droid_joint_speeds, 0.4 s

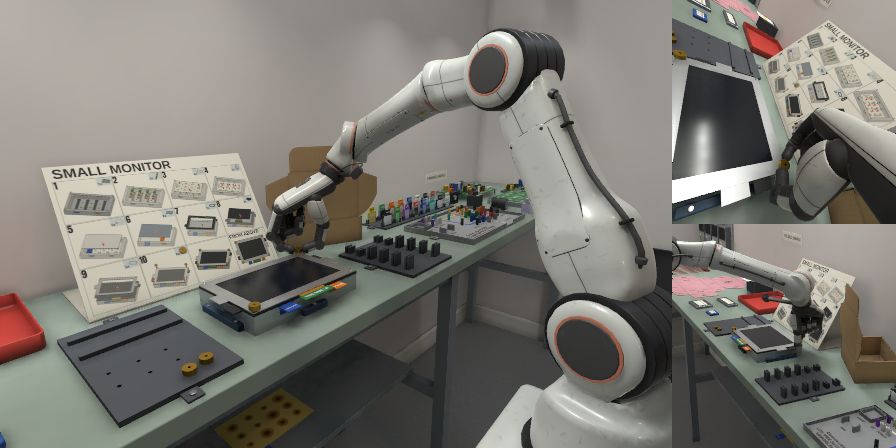R joints 17 23 87 23 70 -105, 685 -51 41, 3 2 -100, 65 76 4, 5, tips 25 47 154, 26 82 156, 9 63 91, -15 60 81, -31 58 74. Torso joints 355. Base. Camera 11 531 339, 66 -71 -25, -73 -68 -2

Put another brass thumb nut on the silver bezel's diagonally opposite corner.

[-0.10, -0.37, 0.53, 0.23, -0.97, 1.13, 1.00, -0.002, 0.002, 0.000, 0.001, -0.006, -0.003, 0.000, 0.003, -0.003, 0.001, 0.002, -0.003, -0.002, 0.003, -0.003, 0.000, 0.000, 0.000, 0.000]
